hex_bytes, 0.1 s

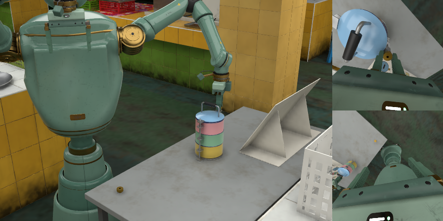R -316 333 1299, 0 100 0, -98 0 -19, 110. L 220 683 1627, 0 100 1, 30 -1 95, 24. Base. Camera 1661, -1 40 92, 100 1 0

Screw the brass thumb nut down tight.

800800800800800800000800800800801808AAEFFF800800800
